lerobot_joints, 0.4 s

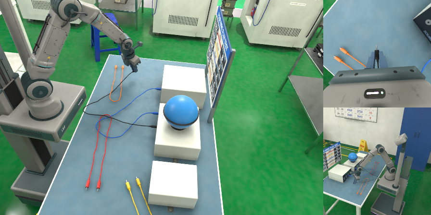R joints -44 27 4 112 3 24 -14, 412 402 70, 17 27 -95, 85 -53 0, 11. Torso joints 443. Base. Camera 714 -714 904, -7 71 -71, 98 18 7
{"j1.pos": -43.9, "j2.pos": 26.6, "j3.pos": 4.3, "j4.pos": 111.5, "j5.pos": 3.5, "j6.pos": 24.1, "j7.pos": -13.7, "grip.pos": 10, "t1.pos": 443.4, "forward.pos": 0.0, "left.pos": 0.0, "turn_left.pos": 0.0}

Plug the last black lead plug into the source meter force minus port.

{"j1.pos": -44.0, "j2.pos": 24.0, "j3.pos": -3.5, "j4.pos": 113.2, "j5.pos": 4.2, "j6.pos": 24.6, "j7.pos": -3.3, "grip.pos": 0, "t1.pos": 443.3, "forward.pos": 0.2, "left.pos": 0.0, "turn_left.pos": 0.0}
